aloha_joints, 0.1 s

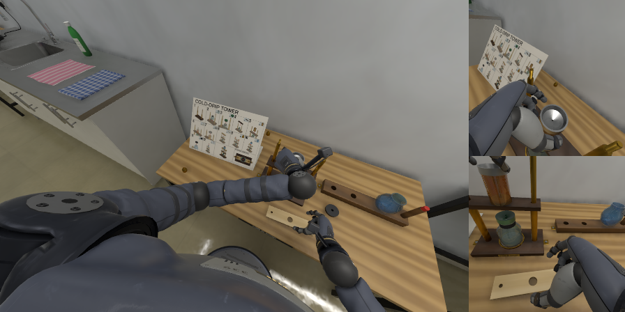R joints -24 35 -26 129 -13 -54 89, 365 -166 818, 25 45 -86, 88 -48 0, 48, tips 15 3 124, 15 90 125, 6 44 74, -10 40 66, -21 39 60. L joints 34 0 -65 99 -26 -98 130, 539 -70 958, 62 -41 -68, -55 -83 0, 46, tips 15 -5 124, 15 -88 125, 6 -44 67, -10 -40 58, -22 -41 53. Torso joints 750. Base. Camera 120 26 1452, 56 21 -80, 35 -94 0
[0.585, -0.001, -1.127, 1.736, -0.448, -1.714, 2.274, 0.48, 0.015, -0.005, 0.124, 0.015, -0.088, 0.125, 0.006, -0.044, 0.067, -0.010, -0.040, 0.058, -0.022, -0.041, 0.053, -0.411, 0.617, -0.454, 2.258, -0.234, -0.943, 1.562, 0.50, 0.015, 0.003, 0.124, 0.015, 0.090, 0.125, 0.006, 0.044, 0.074, -0.010, 0.040, 0.066, -0.021, 0.039, 0.060, 0.750, 0.000, 0.000, 0.000]

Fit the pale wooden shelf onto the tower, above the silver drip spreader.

[0.542, -0.004, -1.151, 1.828, -0.505, -1.802, 2.295, 0.48, 0.015, -0.004, 0.124, 0.015, -0.089, 0.125, 0.006, -0.044, 0.072, -0.010, -0.040, 0.062, -0.021, -0.039, 0.057, -0.297, 0.643, -0.537, 2.229, -0.166, -1.035, 1.441, 0.50, 0.015, 0.003, 0.124, 0.015, 0.090, 0.125, 0.006, 0.044, 0.074, -0.010, 0.041, 0.065, -0.021, 0.039, 0.060, 0.749, 0.000, 0.000, 0.000]
